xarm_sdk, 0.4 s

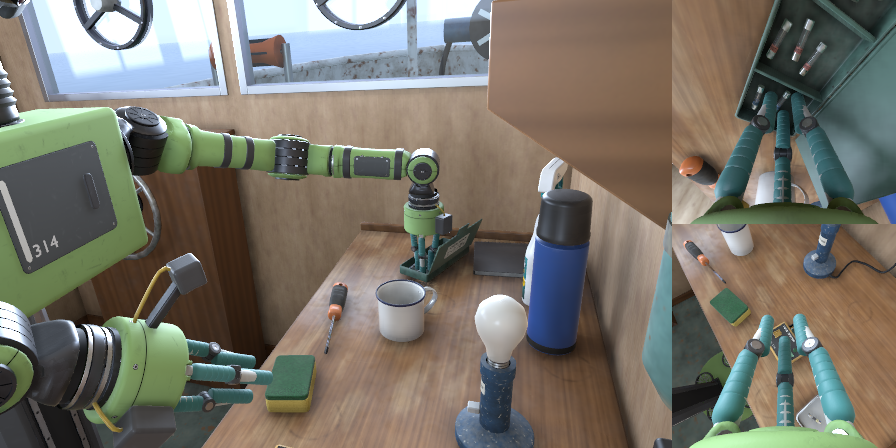R 443 -103 201, 42 71 -58, 89 -19 41, 25. L 511 505 17, 0 0 -100, 85 52 -1, 19. Camera 682 -423 522, -34 86 -38, 94 34 -8
right.set_servo_cartesian([443.4, -103.2, 200.8, 144.7, -45.2, 104.4])
right.set_gripper_position(210)
left.set_servo_cartesian([510.9, 504.9, 16.7, -179.7, 0.0, 121.6])
left.set_gripper_position(155)

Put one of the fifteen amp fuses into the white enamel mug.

right.set_servo_cartesian([443.5, -103.1, 200.5, 144.7, -45.2, 104.4])
left.set_servo_cartesian([510.7, 505.0, 16.3, -179.7, 0.0, 121.7])
left.set_gripper_position(88)
